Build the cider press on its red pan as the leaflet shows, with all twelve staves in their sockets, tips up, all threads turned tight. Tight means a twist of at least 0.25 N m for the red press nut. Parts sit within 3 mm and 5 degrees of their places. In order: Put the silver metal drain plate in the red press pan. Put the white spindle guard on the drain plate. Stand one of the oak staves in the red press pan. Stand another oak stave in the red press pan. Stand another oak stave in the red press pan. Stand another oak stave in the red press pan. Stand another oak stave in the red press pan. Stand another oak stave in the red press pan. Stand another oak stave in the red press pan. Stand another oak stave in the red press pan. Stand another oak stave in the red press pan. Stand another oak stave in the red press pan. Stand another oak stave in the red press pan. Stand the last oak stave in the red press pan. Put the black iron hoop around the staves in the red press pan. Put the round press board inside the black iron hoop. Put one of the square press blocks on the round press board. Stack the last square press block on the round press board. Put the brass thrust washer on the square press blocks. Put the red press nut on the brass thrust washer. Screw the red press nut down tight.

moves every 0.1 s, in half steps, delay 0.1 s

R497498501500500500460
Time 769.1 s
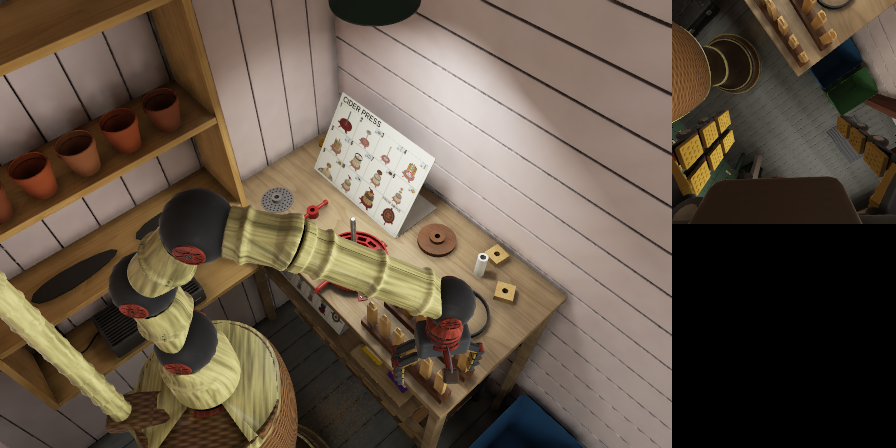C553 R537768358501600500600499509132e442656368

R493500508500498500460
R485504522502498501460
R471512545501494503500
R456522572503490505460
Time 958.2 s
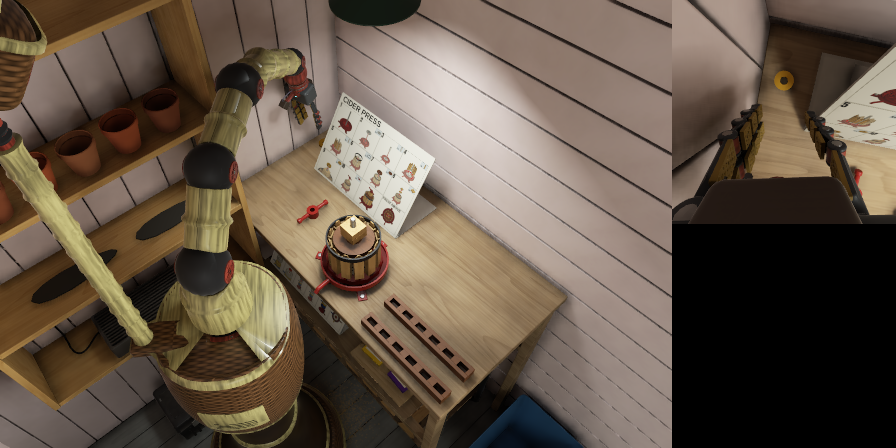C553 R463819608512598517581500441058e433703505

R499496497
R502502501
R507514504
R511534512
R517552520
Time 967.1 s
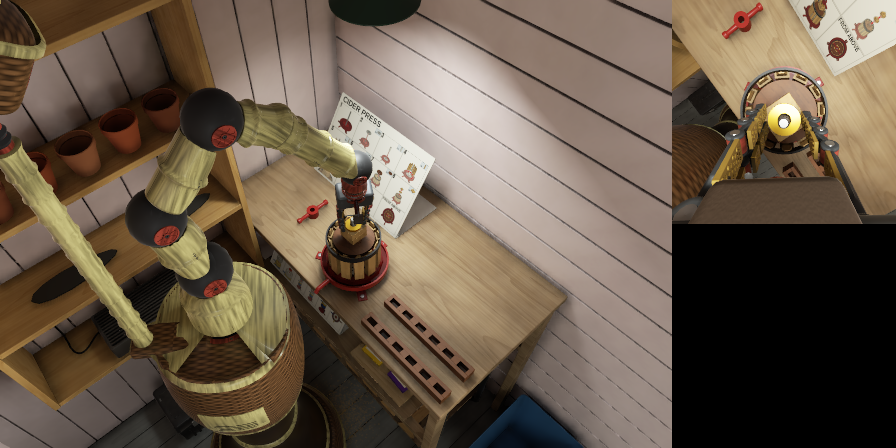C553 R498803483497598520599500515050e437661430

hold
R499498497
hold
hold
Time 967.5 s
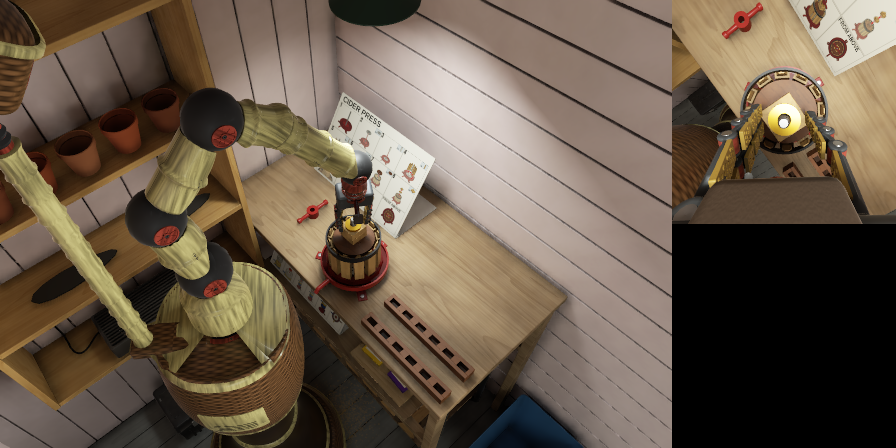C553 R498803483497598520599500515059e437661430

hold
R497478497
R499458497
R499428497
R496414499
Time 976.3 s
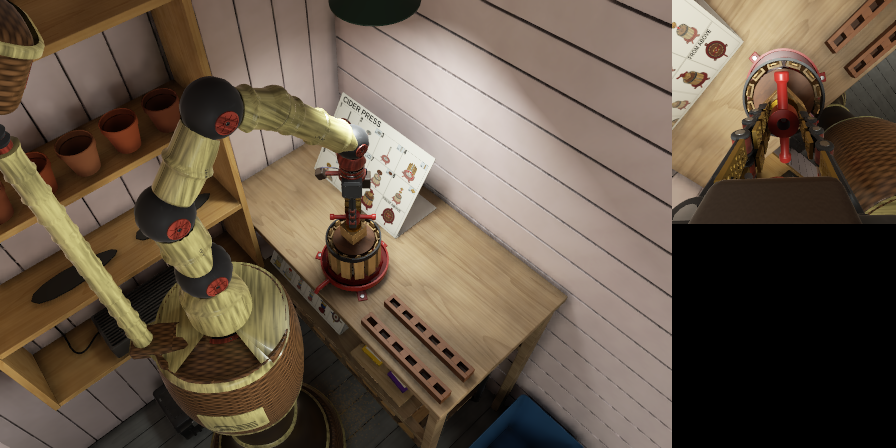C553 R498797483499600501486500401038e437659435

R501498496497620497500
R501498496496620499500
R501498496498620499500
R501498496498616499500
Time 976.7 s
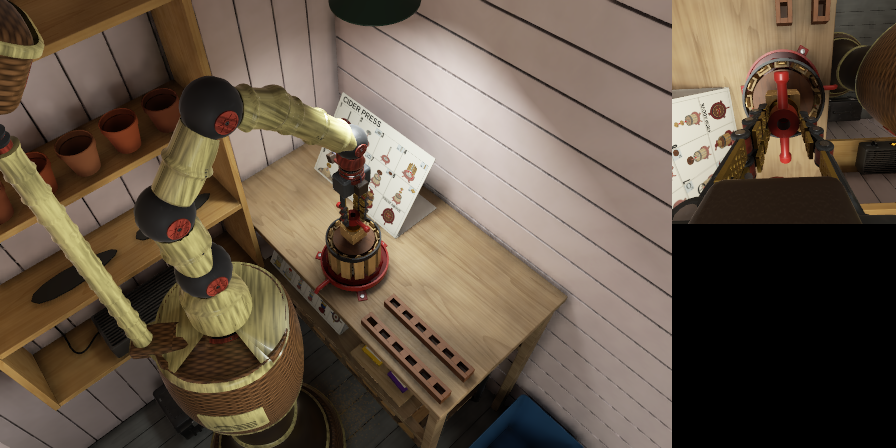C553 R498797483500600500417500444038e437659435

R501498496498598499500
R501500496498572499514
R501498496500540500500
hold
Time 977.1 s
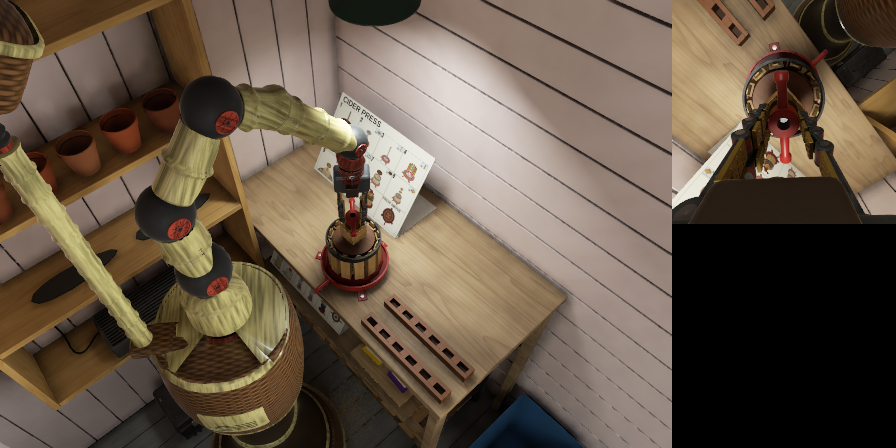C553 R498797483500600500400500502038e437659435

hold
hold
hold
hold
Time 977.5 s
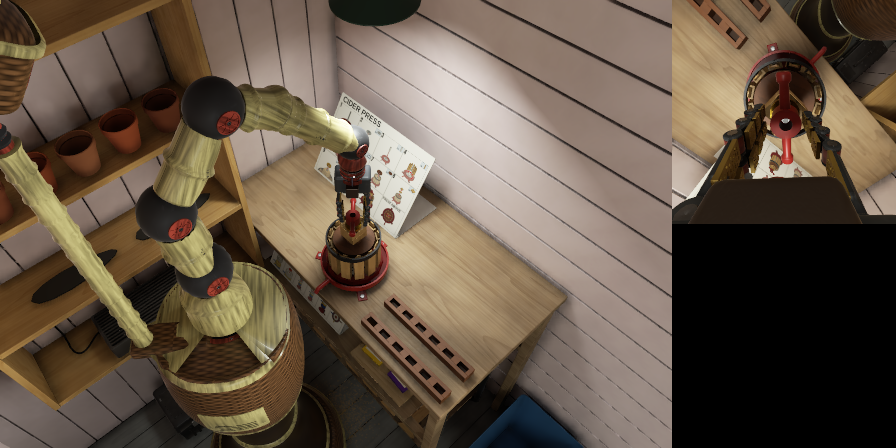C553 R498798483500600500400500504052e438659435

hold
R497494497
R497482497
R501466498500500500460
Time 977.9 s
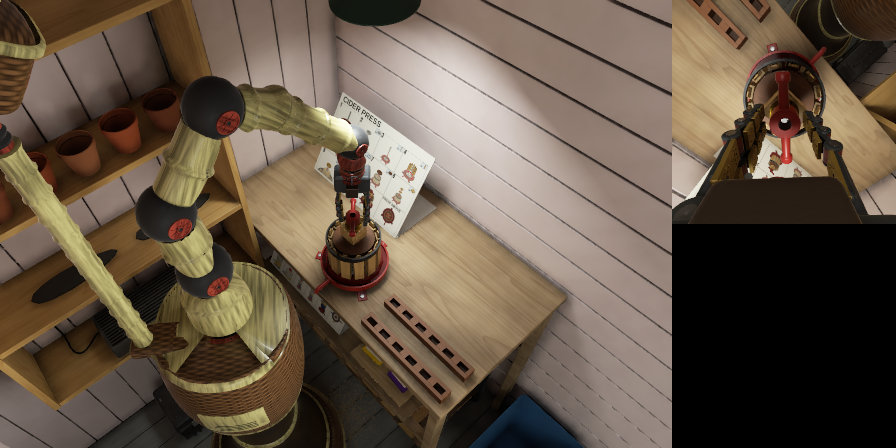C553 R498797483500600500400500504052e437659435

R511460499500500500460
R527466502500500500460
R553482506
R573498508500500500460
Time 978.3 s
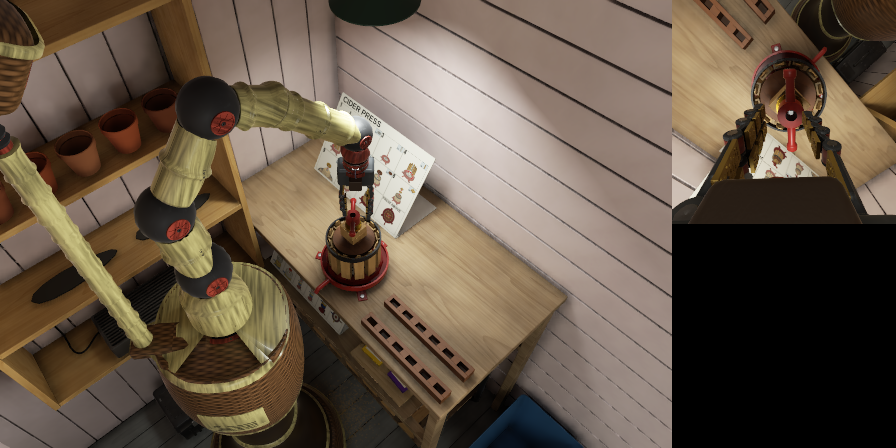C553 R502790484500600500400500504047e436657433

R566516496500500500460
R543528478501500498465
R515530467
R496522465
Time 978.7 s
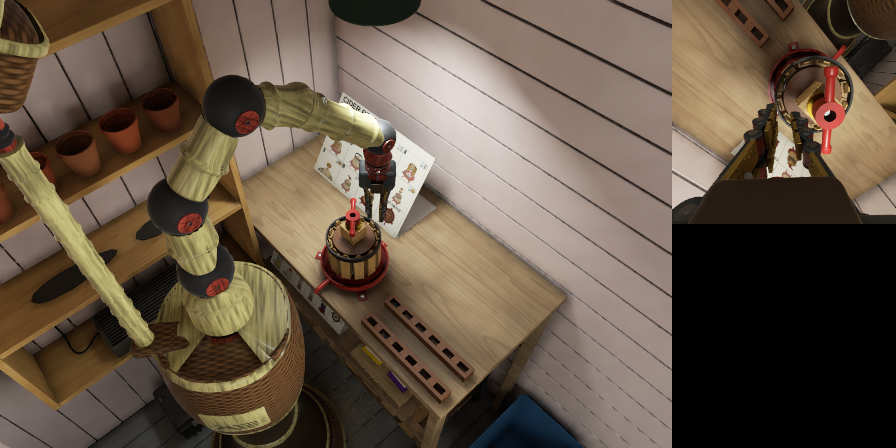C553 R514795482499600500400499505014e445660437

R491512476
hold
hold
hold
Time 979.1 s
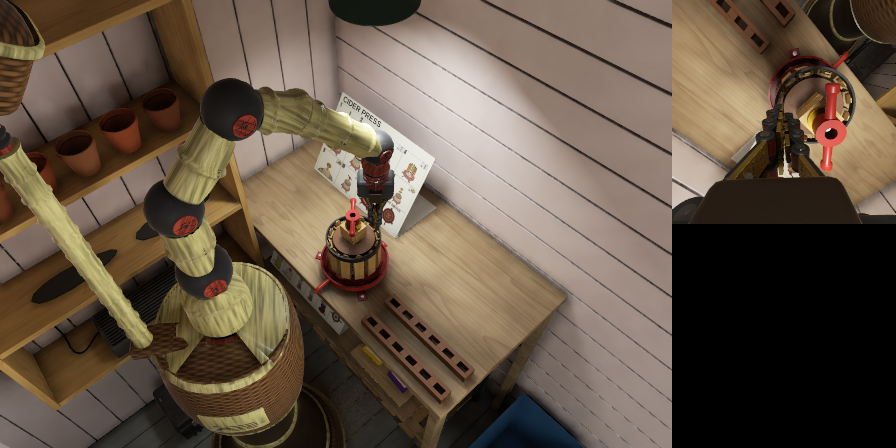C553 R513797479500600500400500504000e446661436

hold
hold
hold
R497496497
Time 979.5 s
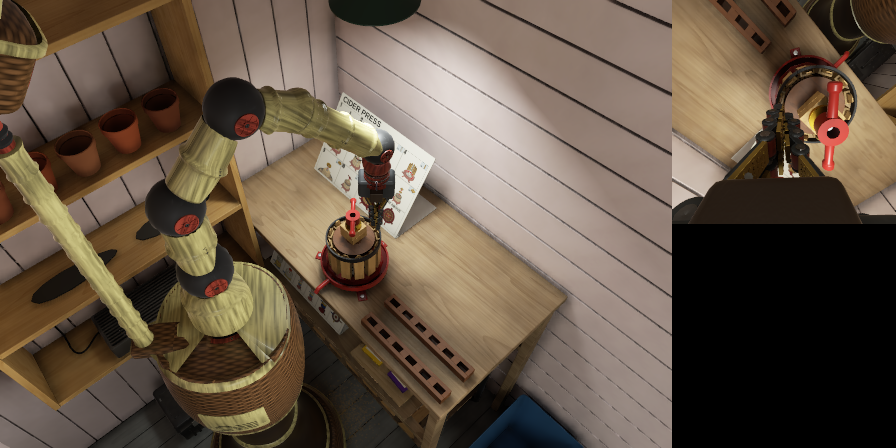C553 R513798479500600500400500504000e446661436

R495496494
R481496481499502502500
R463496463
R445496453
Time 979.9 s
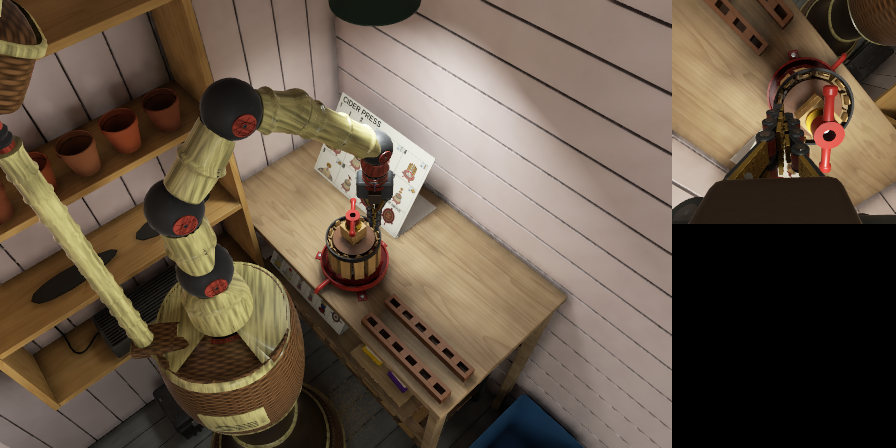C553 R511798477499600500400499505000e445661435

R432496456
R415496476
R407498502
R413500536
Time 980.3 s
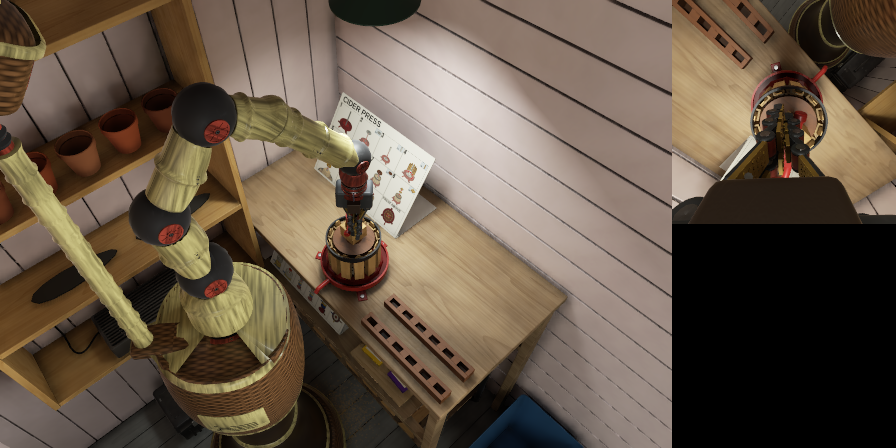C553 R497797471500600500400500505000e435657429

R430500562
R463498585
R497498596
R537498589
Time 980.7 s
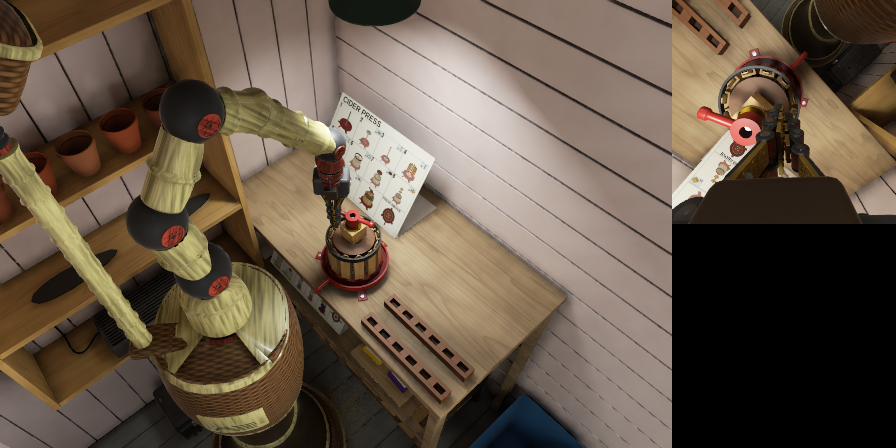C553 R485798484500600499400500505000e430657431

R564500570
R587500538502500501500
R596498503
R589498465
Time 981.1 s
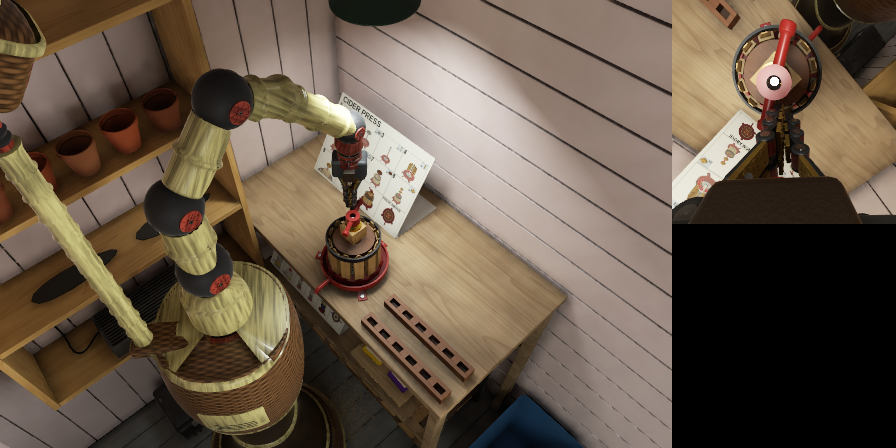C553 R499798497499600499400499505000e440661442

R571496434
R540496414
R509496404
R468498408
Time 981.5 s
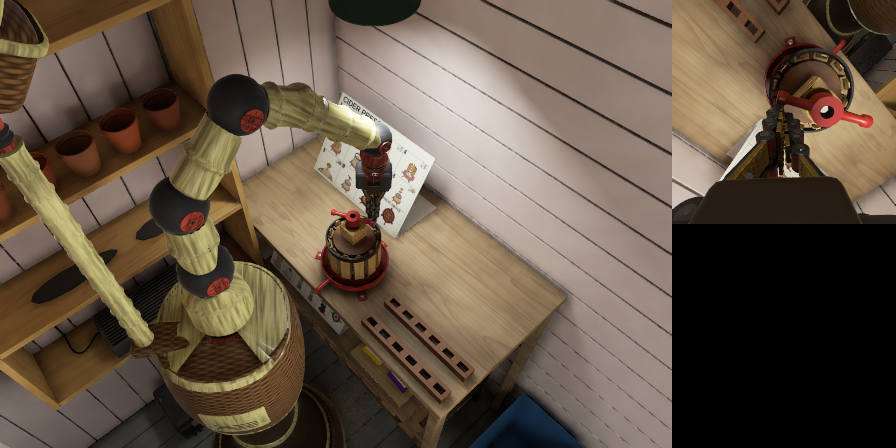C553 R512798484499600500400499505000e447662439

R439498422
R413498452
R403498482
R407498521
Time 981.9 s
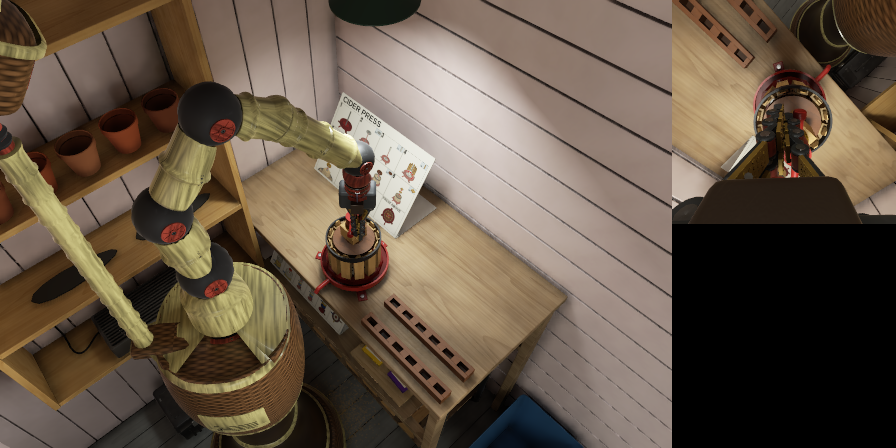C553 R499798471500600500400500505000e437658430

R422498553
R452500579
R482500591
R522498591
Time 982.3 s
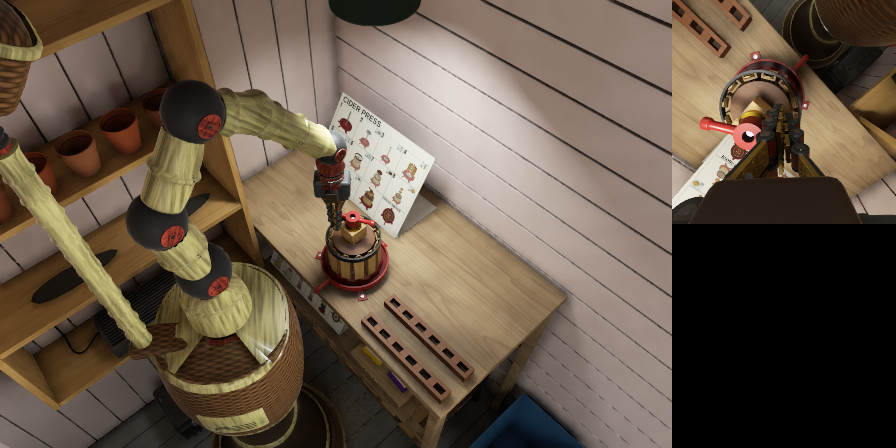C553 R485799483501600499400501505000e430657431

R553498579
R581498550
R593500519
R593498479
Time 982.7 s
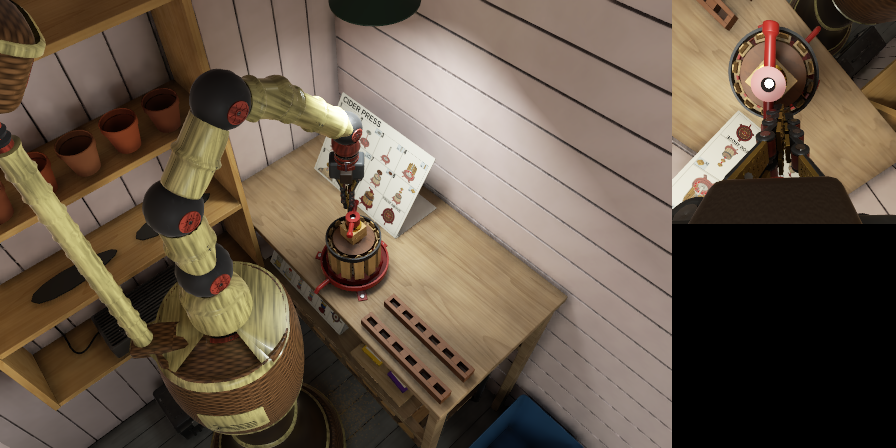C553 R497799497499600498400499505000e440661442

R579498447
R550496419
R522496404
R480496404
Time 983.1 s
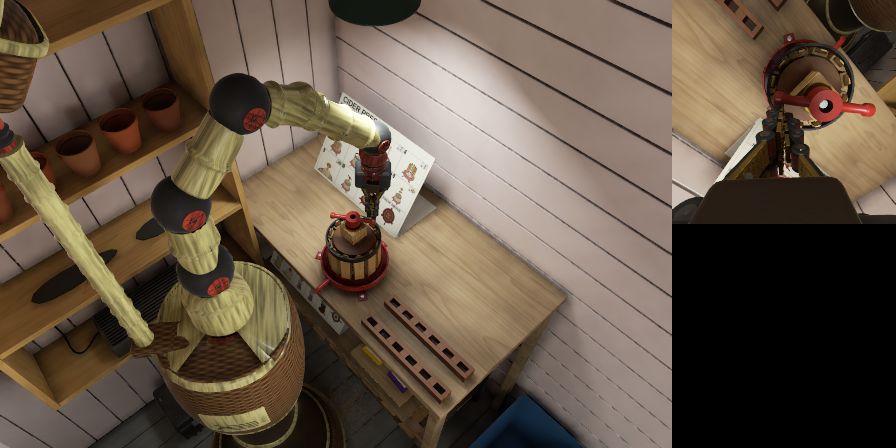C553 R511799486499600500400499505000e447662441

R449498415
R422498442
R407498469
R405498508
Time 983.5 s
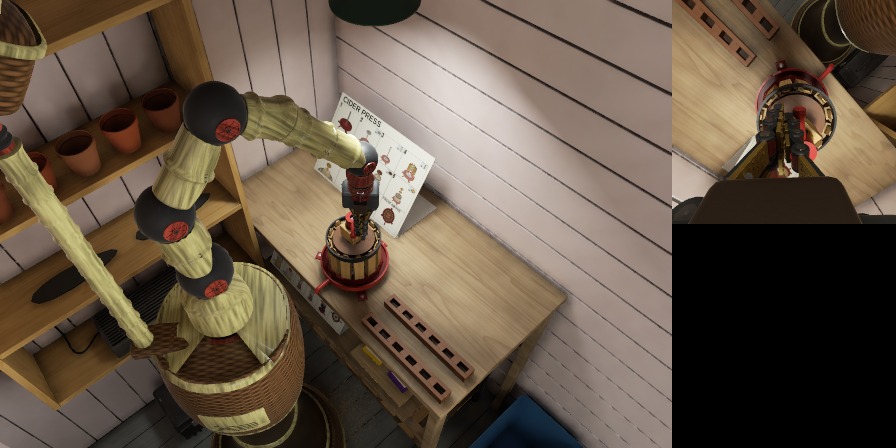C553 R501799471500600500400500505000e439659431

R415498538
R439498569
R468498588
R508500595
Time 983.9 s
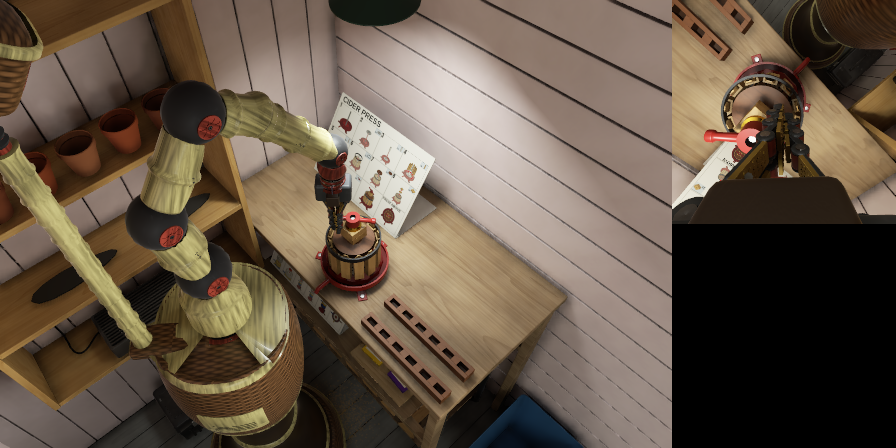C553 R485800480501600499400501505000e431657431

R540500586
R571500562
R588498532
R594498494
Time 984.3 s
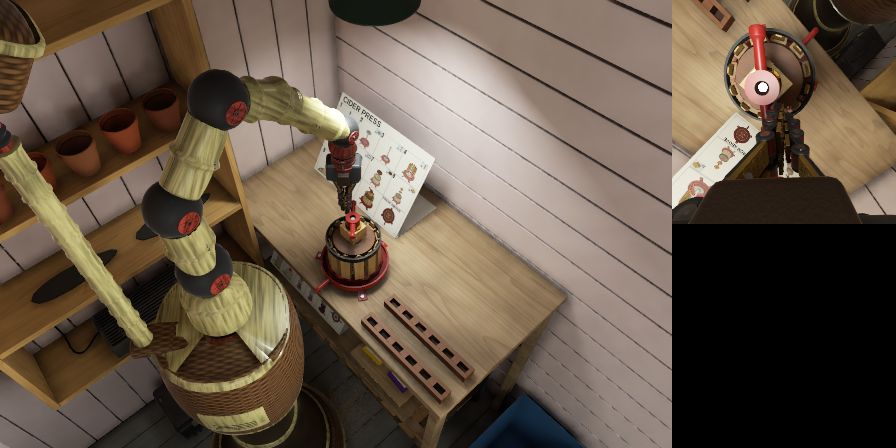C553 R495800496499600498400499505000e439660441

R588496461
R563498427
R535496410
R495498404
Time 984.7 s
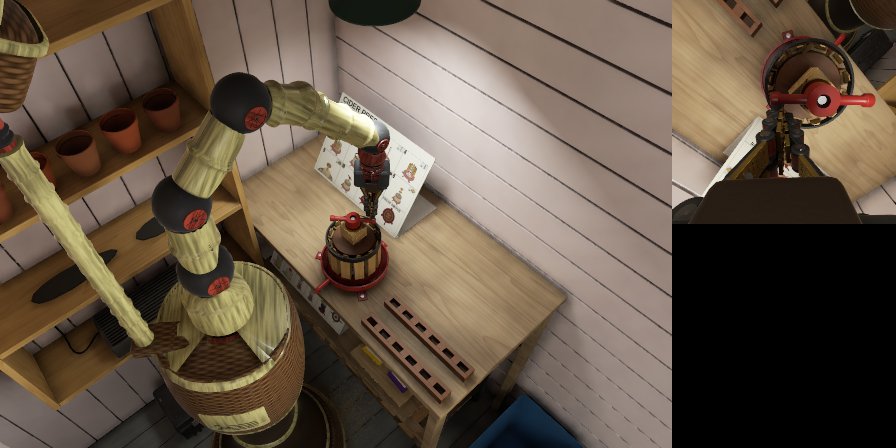C553 R511800487499600500400499505000e448663441

R462496408
R430498430
R411498457
R403498495
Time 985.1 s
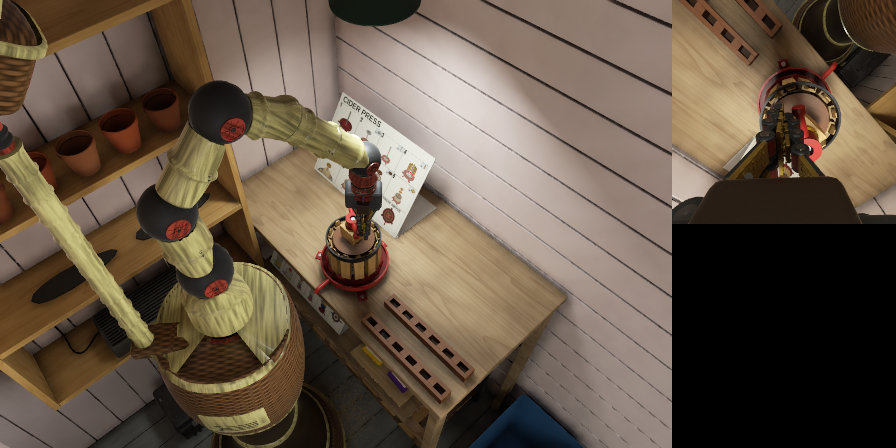C553 R502800471500600500400500505000e440659432

R410498526
R431498554
R454500567
R480498565
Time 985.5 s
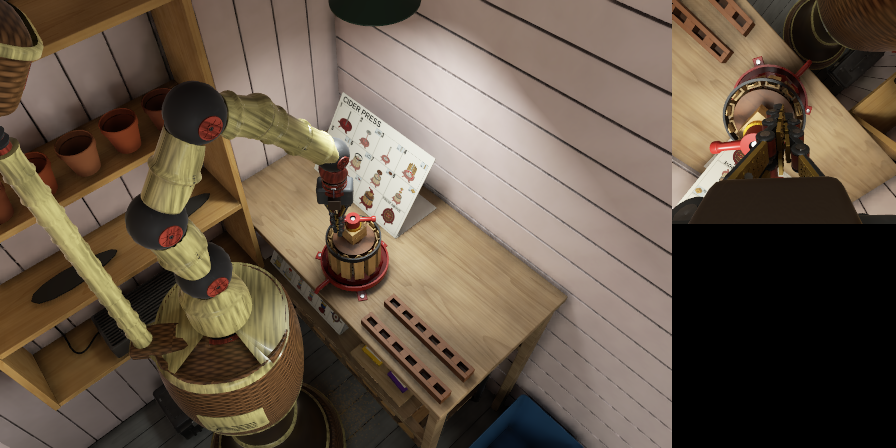C553 R486801478501600499400501505000e431657430

R496498553
R502496528
R501496509
hold
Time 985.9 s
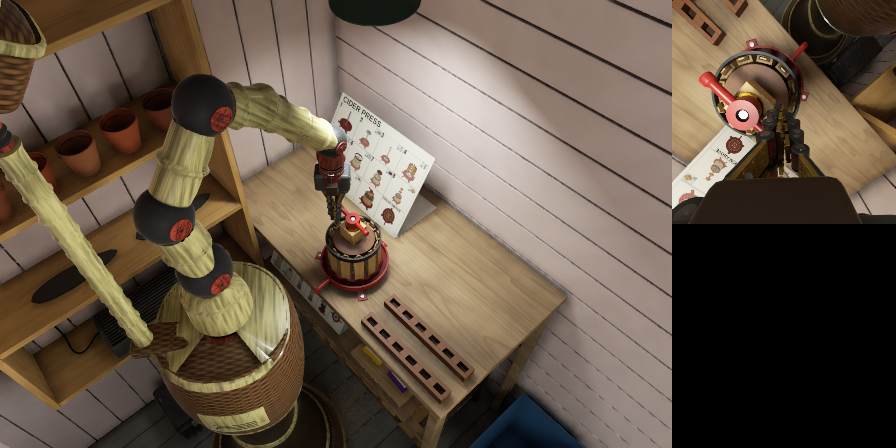C553 R485801488500600499400500505000e433658436

hold
hold
R497498501
R501498504
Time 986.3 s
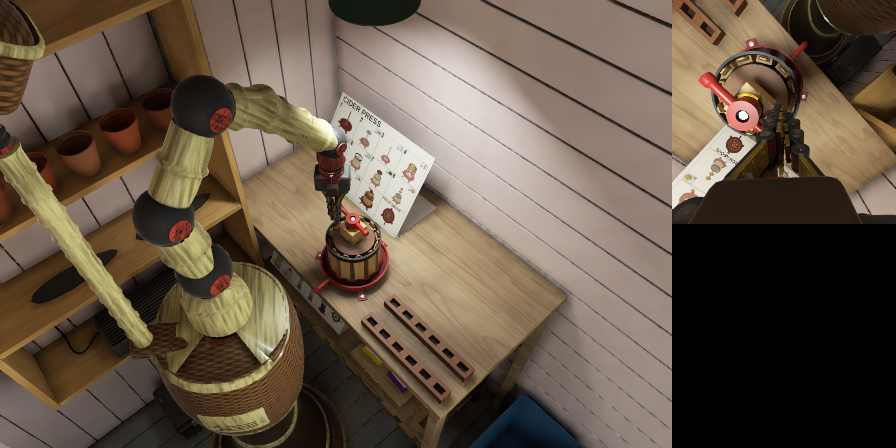C553 R485801488500600500400500505000e433658435

R504498508
R505496510
R503496509
R503496509
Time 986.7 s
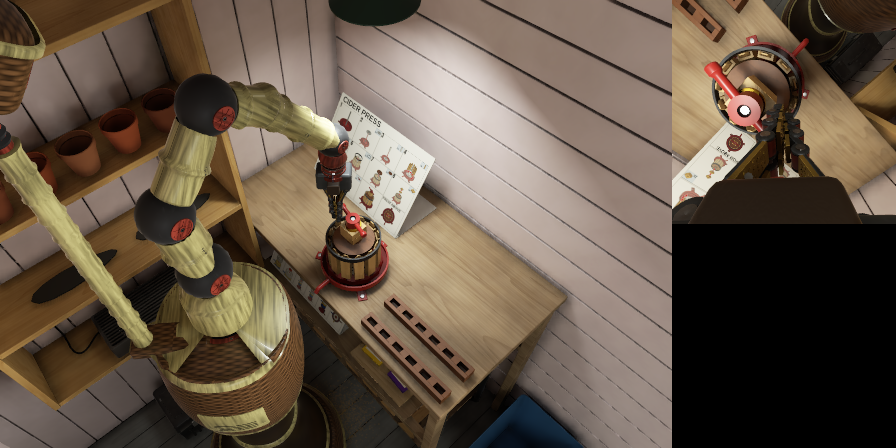C553 R486801490500600499400500505000e434659437

R504498508
R504498508
R506498506
R506496506
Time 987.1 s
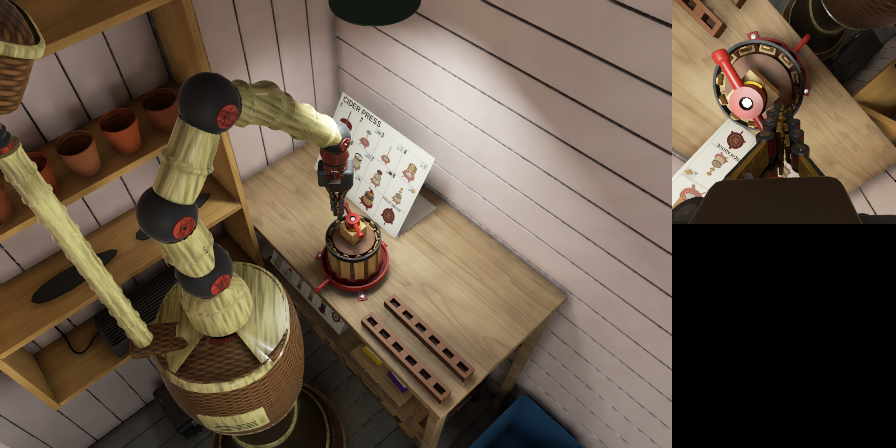C553 R487801492499600499400500505000e435659438

R506496506
R504496508
R506496506
R506498506
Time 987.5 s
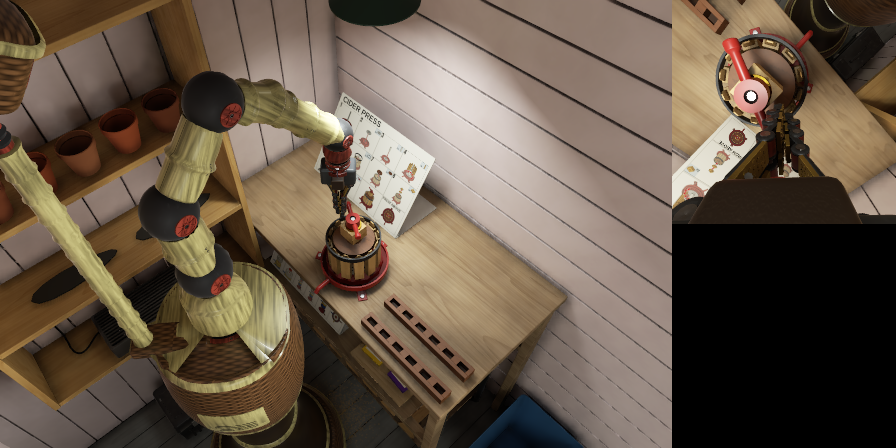C553 R489801494499600499400500505000e437660440

R509498505
R509496505
R509496505
R510496503
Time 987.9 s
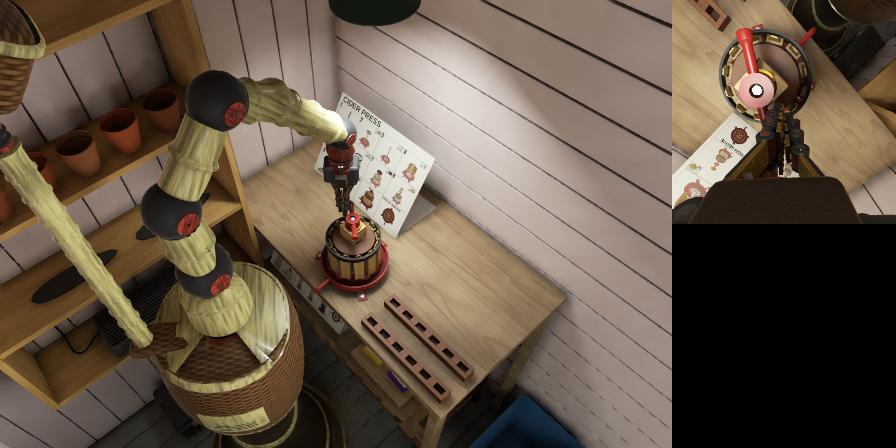C553 R491801495499600499400499505000e438660441

R510498503
R511496504
R511496504
R513496504
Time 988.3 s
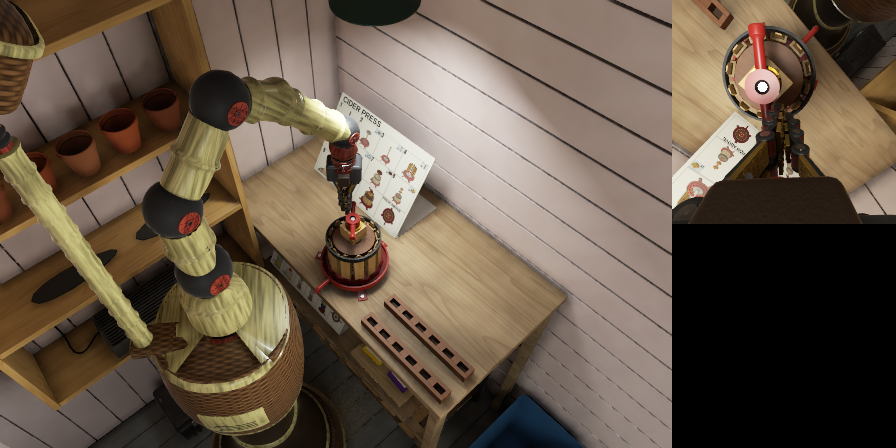C553 R493801496499600499400499505000e440661442

R513498504
R513498504
R516498503
R520498504
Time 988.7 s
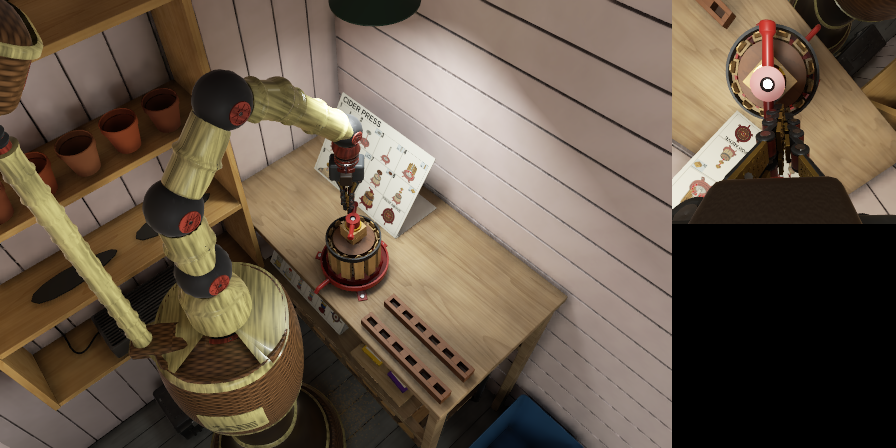C553 R494801496499600499400499505000e441661443

R522498503
R503498499500500500500
hold
hold
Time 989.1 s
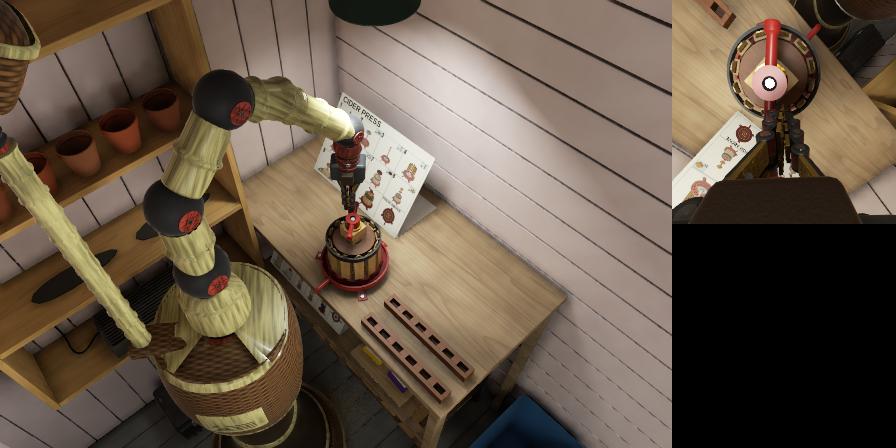C553 R495801497499600499400499506000e442662443

hold
hold
hold
R494490498503498499500
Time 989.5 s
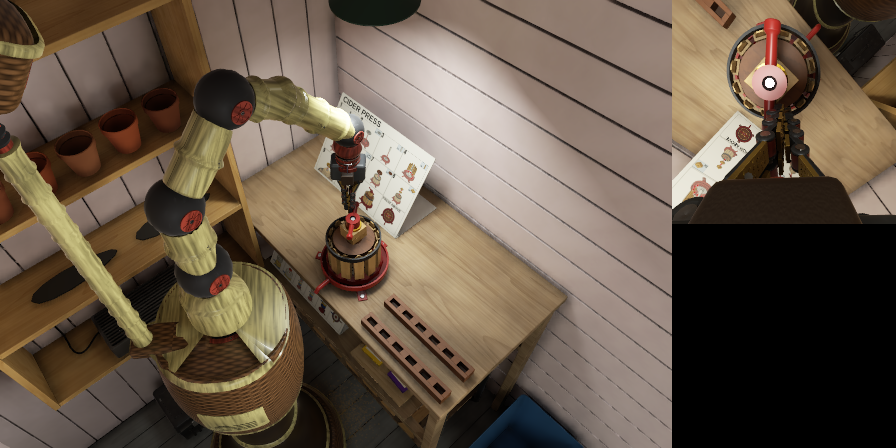C553 R495801497498600499400499506000e441662443

R490478499503498497500
R490452499
R493428496501498498540
R502402492500500500540
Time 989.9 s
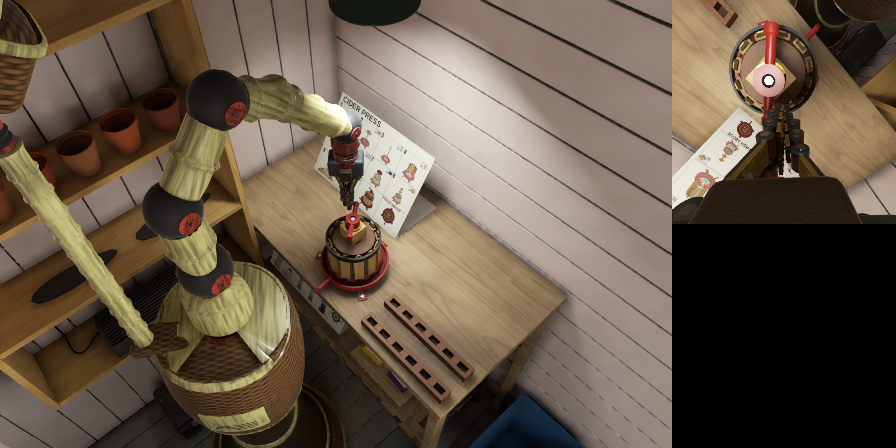C553 R494795497500600500400500505000e438660440

R512386489500500500540
R521386488500500500540
R521396488500500500540
R518420489499502502540
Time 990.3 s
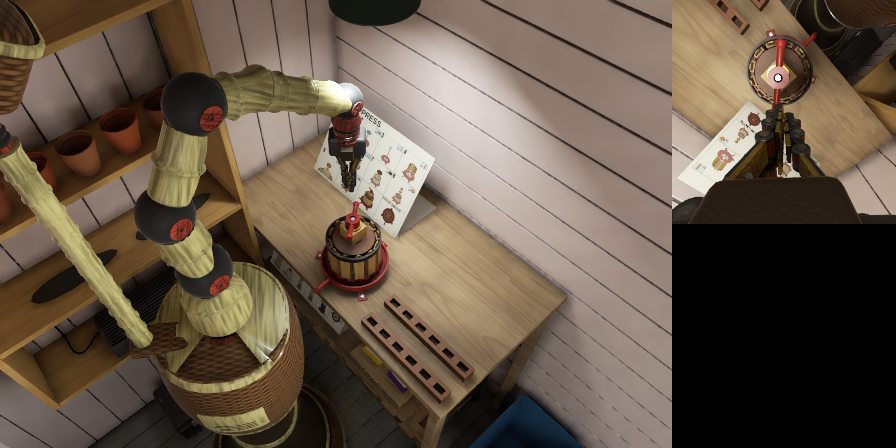C553 R497774495501600501400501505003e431654432

R513444492497502501540
R506466494497500501540
R502480494500500500540
R499488496500500500540
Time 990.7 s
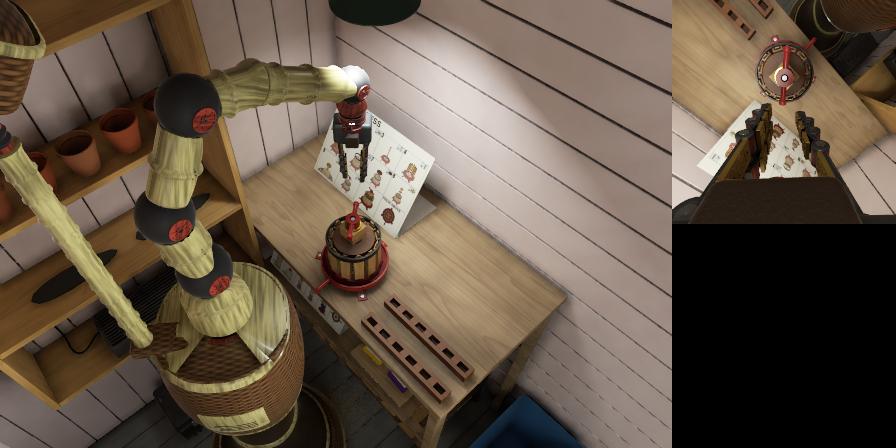C553 R499764494500600500400500505036e429653430

R497494495500500500540
R499496497500500500540
hold
hold
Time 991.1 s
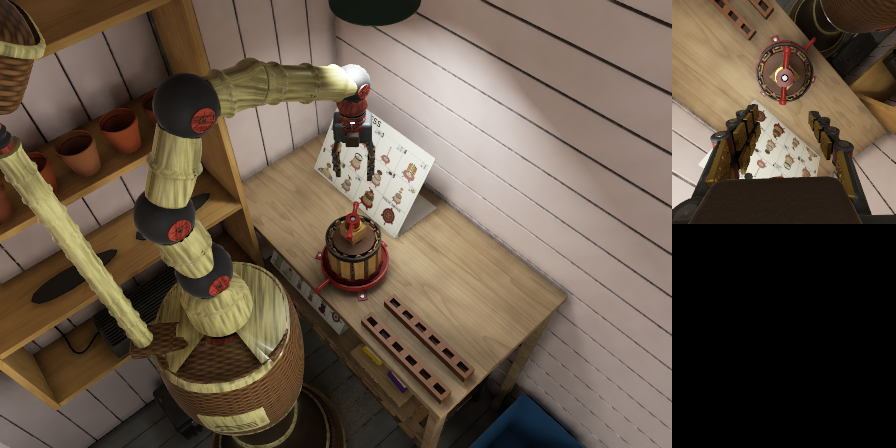C553 R499763494500600500400500505072e428652429

hold
hold
hold
hold
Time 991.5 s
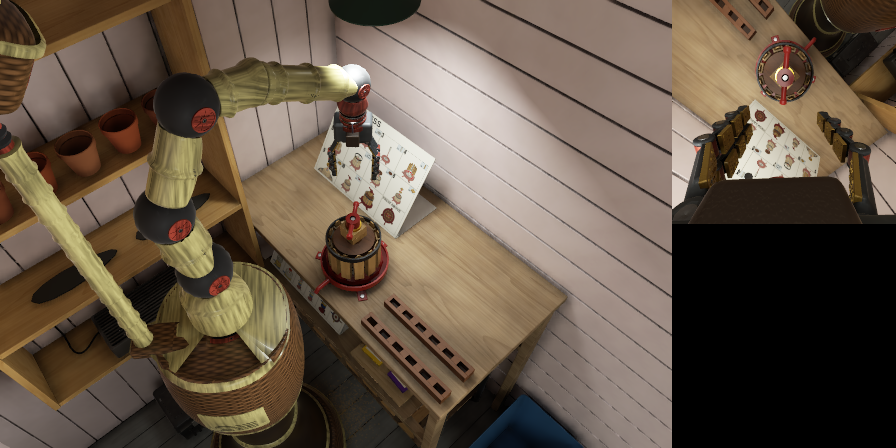C553 R500763494500600500400500506090e429652429

hold
hold
hold
hold
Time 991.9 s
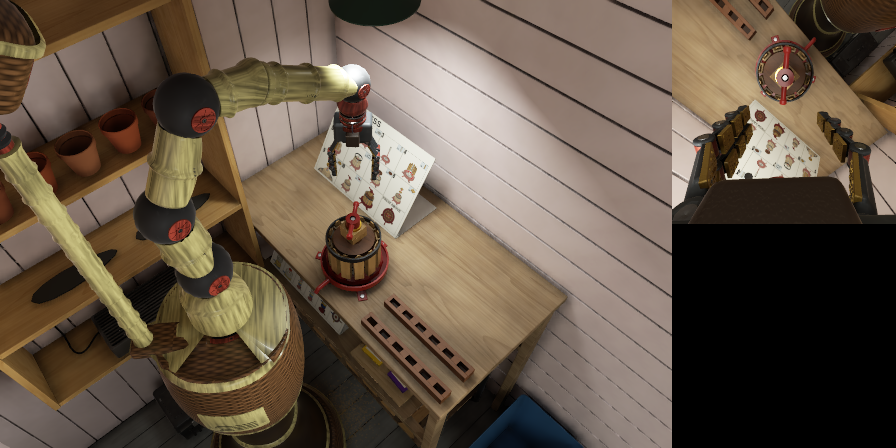C553 R500763494500600500400500506090e429652429

hold
hold
hold
hold
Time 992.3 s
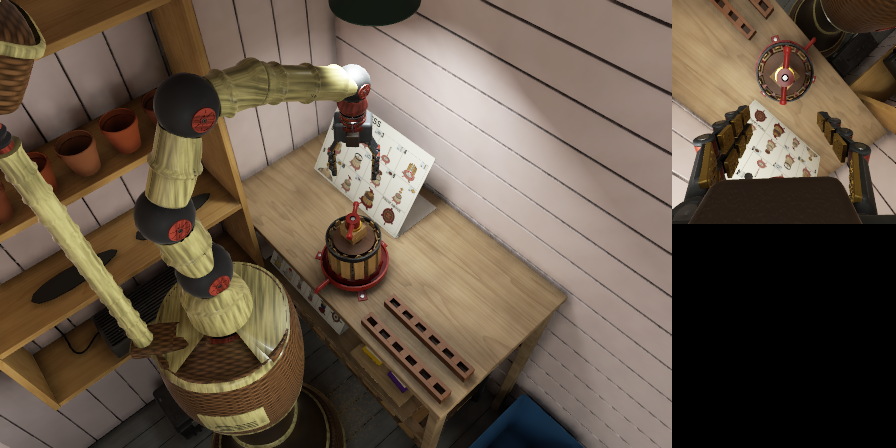C553 R500763494500600500400500506090e429652429

done
